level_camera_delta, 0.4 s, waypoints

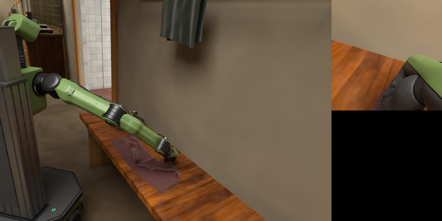R 60 781 1164, -22 92 33, 83 0 56, 0, tips 16 41 126, 18 50 125, 6 45 63, -10 43 56. Camera 796, 3 37 93, 100 -7 0

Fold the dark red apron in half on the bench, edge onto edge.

R500503500501500501500t501522492i502483493m500500500r500499502
